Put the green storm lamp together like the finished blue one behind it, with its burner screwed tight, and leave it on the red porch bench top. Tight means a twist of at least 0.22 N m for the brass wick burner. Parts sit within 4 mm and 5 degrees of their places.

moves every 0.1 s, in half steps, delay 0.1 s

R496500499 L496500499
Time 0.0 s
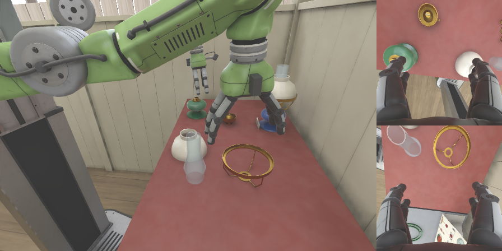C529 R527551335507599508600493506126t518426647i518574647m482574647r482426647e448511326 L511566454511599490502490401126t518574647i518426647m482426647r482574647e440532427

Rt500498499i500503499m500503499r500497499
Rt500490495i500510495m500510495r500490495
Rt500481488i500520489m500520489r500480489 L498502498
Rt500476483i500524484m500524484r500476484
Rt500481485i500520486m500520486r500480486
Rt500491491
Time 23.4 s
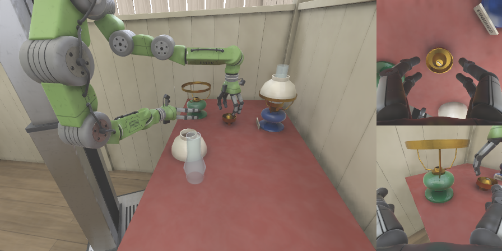C529 R489597469565517574575500434126t518401629i518600630m482600630r482400630e429559354 L547598462500600500553500415076t518546647i518454646m482454646r482546646e471523466

R504506511t500501500i500499501r500501501e501492516 L498512500e504490501
R515508523t500506505i500492504m500493503r500508504e503494531 L498524500e506494499
R527512535t500512509i500487508m500488507r500513508e505504543 L500536500
R535516544t500512510i500488508m500488508r500512508e510514550 L498544500e504504501
R539514549t500511508i500488508m500488508r500512508 L500534500
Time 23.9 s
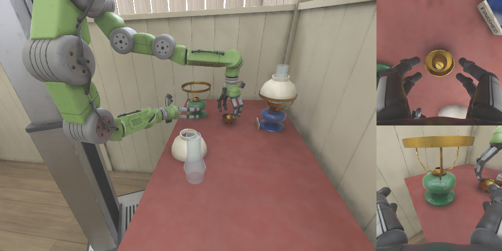C529 R493599475565517574575500434126t518409635i518591636m482592635r482409636e430560363 L547604462500600500553500415076t518546647i518454646m482454646r482546646e473523466

R539512547t500510507i500488508m500488508r500512508 L498524502
R531512535t500510507i500488508m500488508r500513508 L498512500
R522510526t500509505i500488505m500489506r500512505
R517508519t500509503i500487503m500488504r500512503
R514506516t500508501i500488501m500487501r500511501
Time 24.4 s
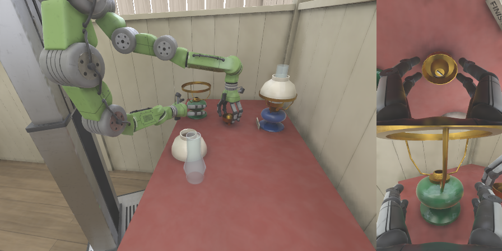C529 R502601486565517574575500434126t518425646i518573646m482575646r482427646e434562374 L547608462500600500553500415076t518546647i518454646m482454646r482546646e473524466

R507506509t500506500i500495500m500494500r500506500
Rt500504500i500497500m500496500r500504500
Rm500498500
R498502500t500503500m500498500
Rt500500501i500498500m500498500r500503500
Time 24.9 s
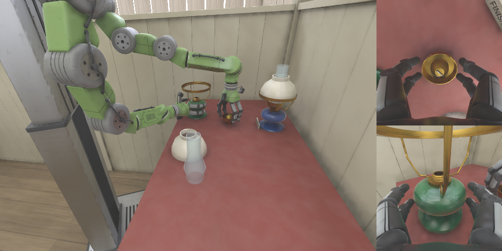C529 R504602487565517574575500434115t518434647i518564647m482564647r482436647e435562376 L547608462500600500553500415076t518546647i518454646m482454646r482546646e473524466

Rt500507502i500488502m500489502r500511502
Rt500502500i500498500m500497500r500502500
R500504500i500502499m500502499r500497499
Ri500506499m500506499r500494499
R498504500
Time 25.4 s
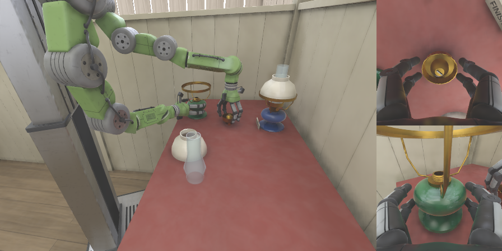C529 R504602487565517574575500434109t518437647i518562647m482562647r482438647e435562376 L547608462500600500553500415076t518546647i518454646m482454646r482546646e473524466

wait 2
Rt500507500i500496500m500495500r500505500 Lt500495500i500505500m500505500r500495500
Rt500506500
Ri500496500m500495500r500505500 Li500505500m500505500r500495500
Ri500496500m500495500r500505500 Lt500495499i500505500m500505500r500495500
Ri500495500m500495500r500505500 Lt500495500i500505500m500505500r500495500
